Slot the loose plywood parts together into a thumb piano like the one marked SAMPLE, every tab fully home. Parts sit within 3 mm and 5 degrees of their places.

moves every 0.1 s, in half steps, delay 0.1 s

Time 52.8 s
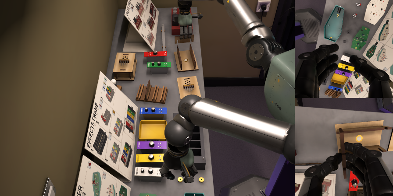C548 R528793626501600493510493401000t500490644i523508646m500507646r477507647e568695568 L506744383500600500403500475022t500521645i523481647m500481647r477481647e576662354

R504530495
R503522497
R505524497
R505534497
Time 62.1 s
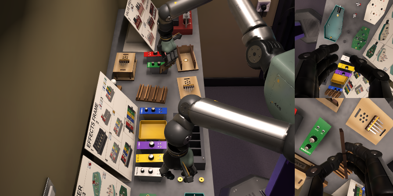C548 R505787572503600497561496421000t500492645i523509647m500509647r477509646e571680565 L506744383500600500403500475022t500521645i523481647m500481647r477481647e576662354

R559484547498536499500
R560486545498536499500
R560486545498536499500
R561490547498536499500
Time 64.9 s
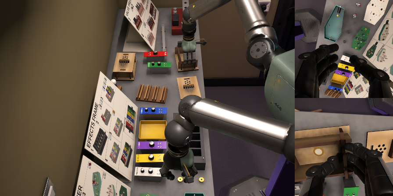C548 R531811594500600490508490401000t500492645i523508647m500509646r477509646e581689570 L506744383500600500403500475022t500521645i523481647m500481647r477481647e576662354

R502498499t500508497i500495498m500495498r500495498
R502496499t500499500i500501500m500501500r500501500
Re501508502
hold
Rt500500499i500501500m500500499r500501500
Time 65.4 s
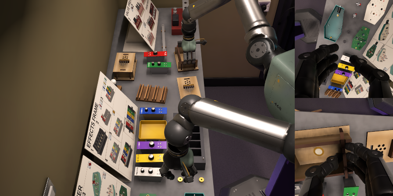C548 R531811594500600490508490401004t500489645i523510647m500511647r477511647e582689570 L506744383500600500403500475022t500521645i523481647m500481647r477481647e576662354

Rt500498500i500503500m500503500r500503500
R502494499t500499499i500501499m500501499r500501499
R502480499t500495500i500504500m500504500r500504500
R503464497500498500500t500492500i500506500m500506500r500507500
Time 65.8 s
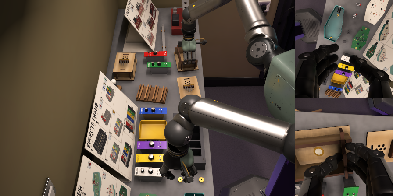C548 R531810594500600490508490401007t500488645i523512646m500512646r477513646e583688570 L506744383500600500403500475022t500521645i523481647m500481647r477481647e576662354

R504450493500490500500t500489500i500509500m500509500r500510500
R501446488500480500500t500488500i500511500m500511500r500511500
R501458482502470501500t500488500i500512500m500512500r500512500
R499478475502466501500t500488500i500512500m500512500r500512500
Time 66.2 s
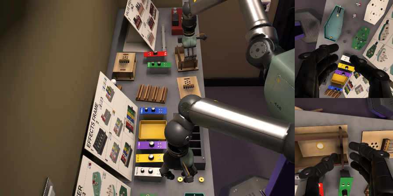C548 R531800592501600491518491402028t500477645i523522647m500523646r477524646e585682568 L506744383500600500403500475022t500521645i523481647m500481647r477481647e576662354

R500490471502464501500t500488500i500512500m500512500r500512500
R501494469500462500500t500487500i500511500m500512500r500512500
R501498467500462500500t500488500i500511500m500511500r500511500
R499500468502462501500t500491500r500507500
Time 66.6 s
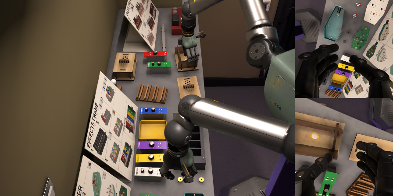C548 R531799587503600493542492409053t500465645i523535647m500535647r477537646e584679567 L506744383500600500403500475022t500521645i523481647m500481647r477481647e576662354

R501502469502462501500r500502500
R501502467501462502500e496498499
R501504467501462502500
R501504469501464502500
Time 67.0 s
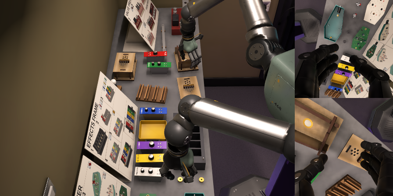C548 R530799579504600495568494427068t500457645i523542647m500542646r477542646e583677566 L506744383500600500403500475022t500521645i523481647m500481647r477481647e576662354

R501506469500464500500
R501504469500464500500
R501506467501462502500
R501506469501462502500
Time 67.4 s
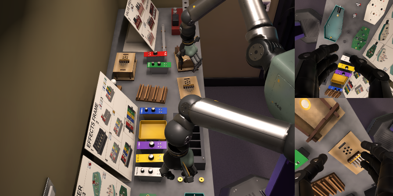C548 R530801573505600497586495449068t500456645i523542647m500542646r477542646e581675565 L506744383500600500403500475022t500521645i523481647m500481647r477481647e576662354

R501506469499462502500
R501508469499462502500
R501508469499462502500
R500508471501464502500
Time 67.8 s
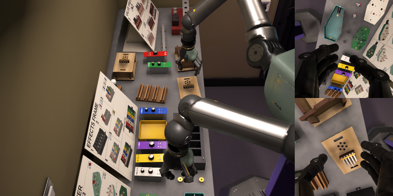C548 R530803567504600499596496472068t500456645i523542647m500542646r477542646e580675565 L506744383500600500403500475022t500521645i523481647m500481647r477481647e576662354

R501508469501464502500
R500508471499466502500
R502506471499472502500
R502506473499480502500
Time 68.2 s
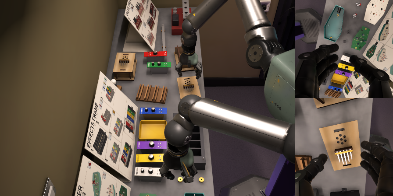C548 R529805560502600500600498501068t500456645i523542647m500542646r477542646e577675565 L506744383500600500403500475022t500521645i523481647m500481647r477481647e576662354

R501504482
hold
R502498499500500500500
hold
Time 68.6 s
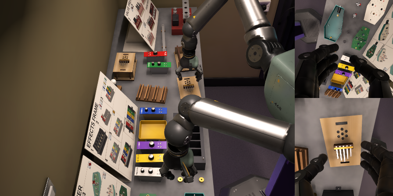C548 R529806557502600500600498508068t500456645i523542647m500542646r477542646e576676565 L506744383500600500403500475022t500521645i523481647m500481647r477481647e576662354

R502500499
R502516499e492518506
R502534499e486530511
R502542499
R504540499t500502500i500498500m500498500r500498500
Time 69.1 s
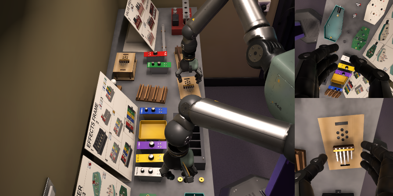C548 R529811557502600500600498508068t500456645i523542647m500542646r477542646e575679566 L506744383500600500403500475022t500521645i523481647m500481647r477481647e576662354

R504530499t500505500i500495500m500495500r500495500
R502524499t500509500i500492500m500491500r500492500
R502520499t500511500i500490500m500489500r500489500
R502518499t500508499i500496500m500496500r500496500
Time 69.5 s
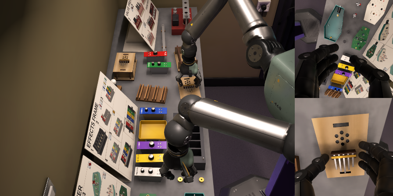C548 R529819557502600500600498508054t500463645i523535647m500534647r477535647e571685567 L506744383500600500403500475022t500521645i523481647m500481647r477481647e576662354

R502512499t500499500
Rt500499500i500498500r500498500
Rt500507499i500496499m500496499r500496499
Rt500519496i500490498m500490498r500490498
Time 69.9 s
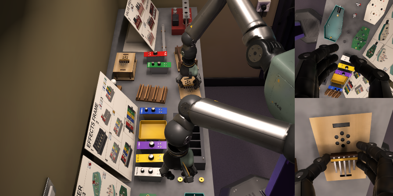C548 R529820557502600500600498508054t500464645i523532647m500535647r477532647e570686567 L506744383500600500403500475022t500521645i523481647m500481647r477481647e576662354

R504496501t500529491i500486497m500485497r500486497
R504478499t500526492m500484497r500489498
R502454499t500521494r500488498
R502424501t500515496i500500501m500485498r500491498
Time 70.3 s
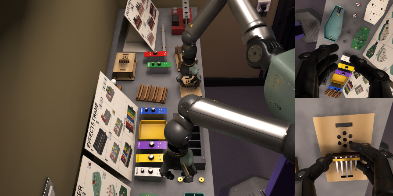C548 R529816557502600500600498508050t500470644i523519644m500538646r477529646e572682566 L506744383500600500403500475022t500521645i523481647m500481647r477481647e576662354

R503406505t500510498i500504501m500487499r500493499
R511412534t500507499i500506501m500489499r500495499
R520432566502500501500t500505499i500506501m500490499r500496499e544458486
R526456587t500504499i500505501m500491499r500497499
